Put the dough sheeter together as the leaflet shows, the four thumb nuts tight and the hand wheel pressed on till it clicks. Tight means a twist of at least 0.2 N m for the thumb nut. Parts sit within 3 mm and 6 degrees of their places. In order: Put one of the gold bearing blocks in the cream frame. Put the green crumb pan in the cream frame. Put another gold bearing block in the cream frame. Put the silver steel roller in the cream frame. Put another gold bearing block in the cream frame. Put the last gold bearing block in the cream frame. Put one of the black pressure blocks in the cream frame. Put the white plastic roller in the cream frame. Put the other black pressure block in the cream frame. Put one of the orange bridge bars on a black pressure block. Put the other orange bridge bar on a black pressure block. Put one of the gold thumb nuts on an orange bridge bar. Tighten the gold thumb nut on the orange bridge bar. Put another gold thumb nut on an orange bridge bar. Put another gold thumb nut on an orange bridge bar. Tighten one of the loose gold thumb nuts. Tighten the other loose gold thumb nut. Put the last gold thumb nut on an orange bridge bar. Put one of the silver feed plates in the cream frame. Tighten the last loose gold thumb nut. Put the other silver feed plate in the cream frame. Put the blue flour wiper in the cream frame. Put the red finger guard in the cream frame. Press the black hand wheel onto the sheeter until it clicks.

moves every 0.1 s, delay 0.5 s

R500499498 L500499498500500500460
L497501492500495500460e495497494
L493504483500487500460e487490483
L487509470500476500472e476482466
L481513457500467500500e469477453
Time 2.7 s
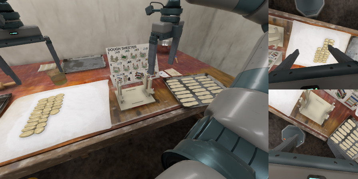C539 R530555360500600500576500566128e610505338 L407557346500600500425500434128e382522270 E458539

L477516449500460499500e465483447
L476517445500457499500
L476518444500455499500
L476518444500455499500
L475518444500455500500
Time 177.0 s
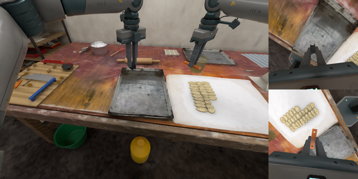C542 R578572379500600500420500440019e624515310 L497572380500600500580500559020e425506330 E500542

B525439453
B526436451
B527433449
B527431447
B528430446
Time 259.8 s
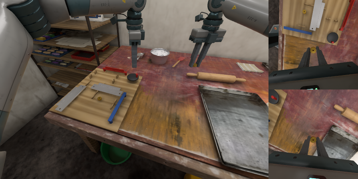C542 R580573379499600500600501509026e628528312 L500572380500600500496500600025e429507332 E500542

B500498498
B499493492
B497484483
L502499498500500501500 B495475472
R504499497501500501500 B493466462
L504498498 B490458452
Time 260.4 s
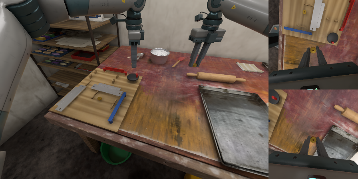C542 R580572379499600500600501509026e628528313 L499572380500600500496500600025e429507332 E500542

B488450444
R501499498 B487445437
B486440431
B484435426
B483431422
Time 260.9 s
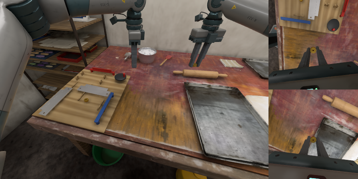C542 R580572379500600500600500508026e625528315 L500572380500600500496500600025e426507331 E500542

B482430419
B482429418
B482429418
B482431420
B483434424
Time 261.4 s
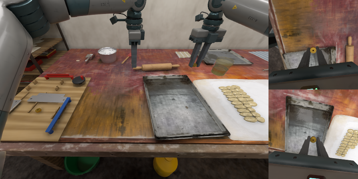C542 R580573379499600500600501509026e622528316 L500572380500600500496500600025e423507330 E500542

B485437428
B486442434
B488448441
B490455449
R497498499500500499500 B492463457
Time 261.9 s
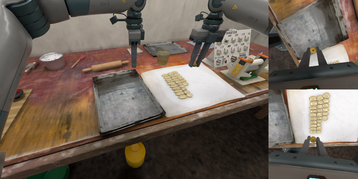C542 R579573379499600500600501509026e621528316 L499572380499600500496500600025e422507330 E500542

B493471466
R497498499 B496480477
B498489488
B501496496
B506497499
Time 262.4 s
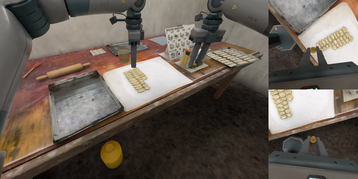C542 R579573379499600500600501509026e623528315 L499572380499600500496500600025e424507331 E500542

B513493499
B519488498
B525484498
B532480497
B538476496
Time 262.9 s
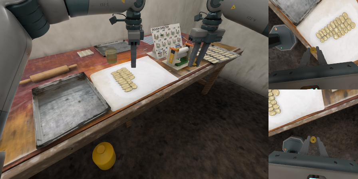C542 R579572379500600500600500509026e627528313 L499572380499600500496500600025e428507332 E500542

B542473496
B546471496
B550469495
B553467494
B556465494
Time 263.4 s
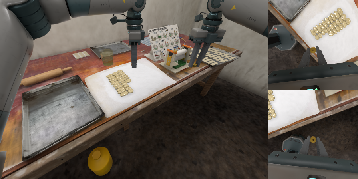C542 R580572379500600500600500508026e626528311 L500572380499600500496500600025e428508331 E500542

B557464494
B558463494
B558463494
B557464494
B555465494
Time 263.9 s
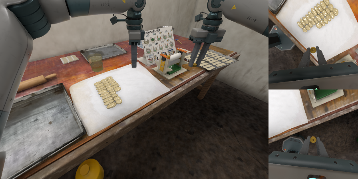C542 R580572379500600500600500508026e626528310 L500572380500600500496500600025e427507329 E500542

B553467494
B550469495
B546471495
B541474496
B536477496
